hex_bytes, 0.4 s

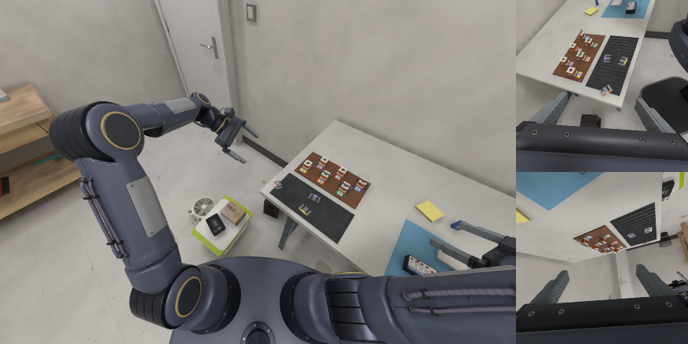R 515 463 150, -31 57 76, -93 -3 -36, 110. L -32 456 475, 73 67 -13, -39 25 -88, 110. Camera 688, 0 79 62, 100 0 0

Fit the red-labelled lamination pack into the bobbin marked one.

7BA7A094B74A8C65EA000800800800800800800000
